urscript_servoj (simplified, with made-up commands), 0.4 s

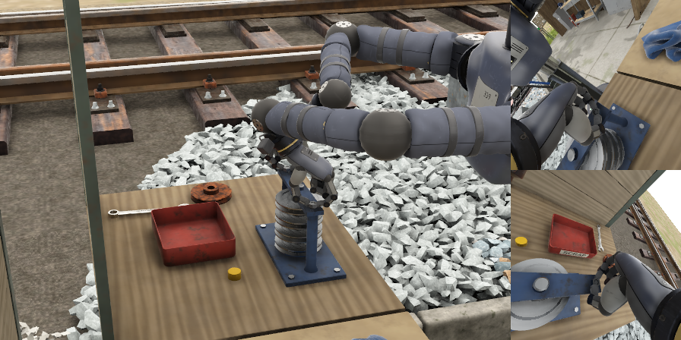R joints 92 33 -99 114 52 -89 103, 531 -109 167, 0 0 -100, 94 -33 0, 5, tips 18 32 107, 18 59 108, 6 45 63, -10 43 56, -22 42 51. L joints 93 11 -103 68 120 -110 -141, 493 78 168, 0 0 -100, 95 -33 0, 5, tips 19 -32 107, 18 -59 108, 6 -45 63, -10 -43 56, -22 -42 51. Torso joints 717. Base. Camera 714 1505 929, -6 -90 -42, -100 7 -1
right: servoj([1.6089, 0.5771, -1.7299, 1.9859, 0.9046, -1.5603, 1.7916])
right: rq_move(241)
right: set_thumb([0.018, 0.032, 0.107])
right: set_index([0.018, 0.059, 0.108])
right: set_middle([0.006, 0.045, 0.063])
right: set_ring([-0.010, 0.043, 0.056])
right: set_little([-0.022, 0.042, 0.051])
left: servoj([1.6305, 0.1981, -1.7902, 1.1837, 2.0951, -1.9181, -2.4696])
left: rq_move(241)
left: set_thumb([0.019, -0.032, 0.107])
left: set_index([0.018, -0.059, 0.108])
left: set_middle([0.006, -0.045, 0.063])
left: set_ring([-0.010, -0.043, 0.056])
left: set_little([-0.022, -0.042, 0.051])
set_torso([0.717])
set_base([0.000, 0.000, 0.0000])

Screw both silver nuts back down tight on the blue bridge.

right: servoj([1.6141, 0.6530, -1.7363, 2.0156, 0.8912, -1.3886, 1.5574])
right: rq_move(229)
right: set_thumb([0.018, 0.028, 0.108])
right: set_index([0.018, 0.063, 0.108])
right: set_middle([0.007, 0.044, 0.063])
right: set_ring([-0.010, 0.042, 0.056])
right: set_little([-0.022, 0.042, 0.050])
left: servoj([1.6224, 0.2429, -1.7840, 1.1755, 2.1748, -1.8408, -2.2855])
left: rq_move(229)
left: set_thumb([0.019, -0.028, 0.107])
left: set_index([0.017, -0.063, 0.108])
left: set_little([-0.021, -0.042, 0.051])
set_base([0.000, 0.000, 0.0002])
